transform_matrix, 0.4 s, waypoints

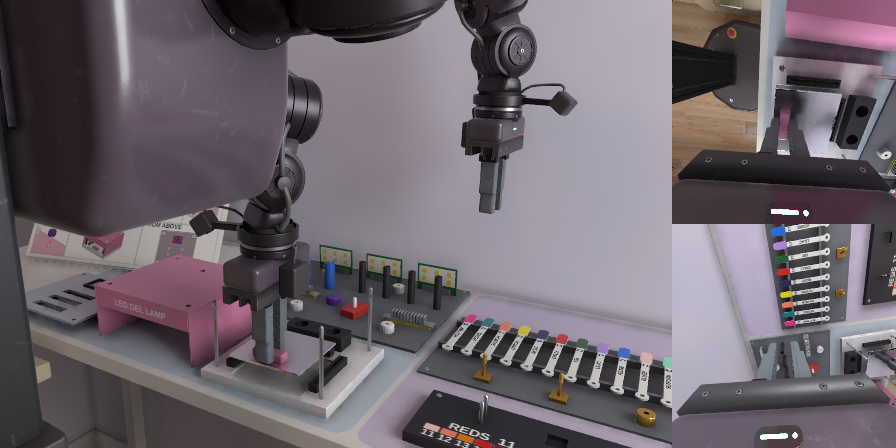R 555 -160 188, 0 0 -100, -100 0 0, 18. L 239 -10 51, 0 1 -100, 100 9 0, 13. Base. Camera -236 -415 375, 81 53 -27, 55 -83 1
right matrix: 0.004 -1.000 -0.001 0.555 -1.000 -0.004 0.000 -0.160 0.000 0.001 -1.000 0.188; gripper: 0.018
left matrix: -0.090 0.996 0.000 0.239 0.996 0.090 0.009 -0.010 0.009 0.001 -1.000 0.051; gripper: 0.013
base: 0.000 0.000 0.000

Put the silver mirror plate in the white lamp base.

right matrix: 0.004 -1.000 -0.001 0.555 -1.000 -0.004 -0.001 -0.159 0.001 0.001 -1.000 0.188
left matrix: -0.088 0.996 0.003 0.239 0.996 0.088 0.006 -0.010 0.006 0.003 -1.000 0.039; gripper: 0.000
